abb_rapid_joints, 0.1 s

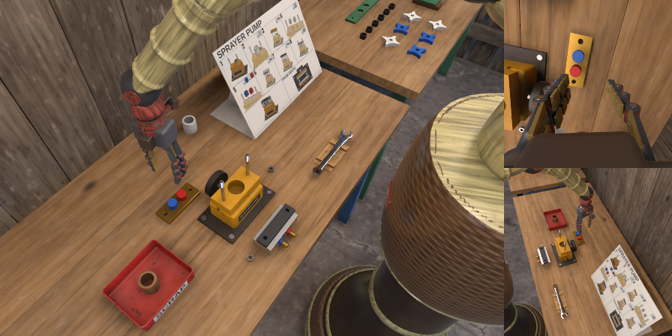R joints 0 58 27 56 1 39 -85, 743 7 121, -1 1 -100, 99 -10 -1, 63. Torso joints 454. Camera 354 503 902, 18 -58 -80, -96 -29 0
MoveAbsJ [-0.2,58.4,26.6,56.4,1.2,38.6,-84.9], vmax, fine, tool0;
g_MoveTo 62.8;
Set_torso [454.5];

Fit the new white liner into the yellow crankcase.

MoveAbsJ [4.9,60.0,24.7,54.0,0.3,41.3,-92.8], vmax, fine, tool0;
